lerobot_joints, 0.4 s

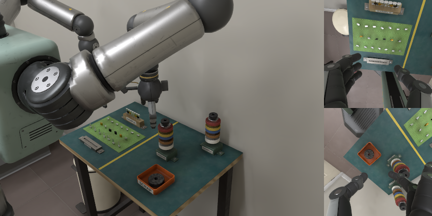R joints 120 32 -115 127 -69 15 133, 417 -132 988, 0 -1 -100, 65 76 0, 46, tips 0 -33 144, 23 101 131, 0 31 146, -23 103 129. L joints 118 41 -126 124 -65 8 -102, 435 208 934, -1 0 -100, 0 -100 0, 74, tips 0 46 145, 23 -46 146, 0 -45 147, -23 -45 146. Torso joints 731. Base. Camera -189 -775 1530, 62 61 -50, 68 -73 -5
{"right_j1.pos": 119.8, "right_j2.pos": 31.7, "right_j3.pos": -114.8, "right_j4.pos": 126.9, "right_j5.pos": -68.8, "right_j6.pos": 14.8, "right_j7.pos": 133.1, "right_grip.pos": 36, "right_thumb_x.pos": 0.0, "right_thumb_y.pos": -32.6, "right_thumb_z.pos": 144.4, "right_index_x.pos": 23.0, "right_index_y.pos": 100.8, "right_index_z.pos": 130.8, "right_middle_x.pos": 0.0, "right_middle_y.pos": 30.9, "right_middle_z.pos": 146.3, "right_ring_x.pos": -23.0, "right_ring_y.pos": 102.5, "right_ring_z.pos": 128.9, "left_j1.pos": 117.7, "left_j2.pos": 41.0, "left_j3.pos": -125.7, "left_j4.pos": 124.3, "left_j5.pos": -65.0, "left_j6.pos": 8.1, "left_j7.pos": -101.6, "left_grip.pos": 59, "left_thumb_x.pos": 0.0, "left_thumb_y.pos": 46.3, "left_thumb_z.pos": 144.8, "left_index_x.pos": 23.0, "left_index_y.pos": -45.6, "left_index_z.pos": 146.1, "left_middle_x.pos": 0.0, "left_middle_y.pos": -45.4, "left_middle_z.pos": 146.6, "left_ring_x.pos": -23.0, "left_ring_y.pos": -44.7, "left_ring_z.pos": 146.3, "t1.pos": 731.5, "forward.pos": 0.0, "left.pos": 0.0, "turn_left.pos": 0.0}

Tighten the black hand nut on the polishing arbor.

{"right_j1.pos": 120.0, "right_j2.pos": 32.4, "right_j3.pos": -114.6, "right_j4.pos": 128.5, "right_j5.pos": -68.9, "right_j6.pos": 14.5, "right_j7.pos": 132.6, "right_grip.pos": 36, "right_thumb_x.pos": 0.0, "right_thumb_y.pos": -32.7, "right_thumb_z.pos": 144.3, "right_index_x.pos": 23.0, "right_index_y.pos": 103.1, "right_index_z.pos": 128.6, "right_middle_x.pos": 0.0, "right_middle_y.pos": 31.5, "right_middle_z.pos": 146.4, "right_ring_x.pos": -23.0, "right_ring_y.pos": 102.6, "right_ring_z.pos": 128.8, "left_j1.pos": 117.7, "left_j2.pos": 41.0, "left_j3.pos": -125.7, "left_j4.pos": 124.3, "left_j5.pos": -65.0, "left_j6.pos": 8.2, "left_j7.pos": -101.6, "left_grip.pos": 59, "left_thumb_x.pos": 0.0, "left_thumb_y.pos": 47.2, "left_thumb_z.pos": 144.8, "left_index_x.pos": 23.0, "left_index_y.pos": -45.2, "left_index_z.pos": 146.1, "left_middle_x.pos": 0.0, "left_middle_y.pos": -45.4, "left_middle_z.pos": 146.7, "left_ring_x.pos": -23.0, "left_ring_y.pos": -44.8, "left_ring_z.pos": 146.4, "t1.pos": 731.5, "forward.pos": 0.0, "left.pos": -0.1, "turn_left.pos": 0.0}
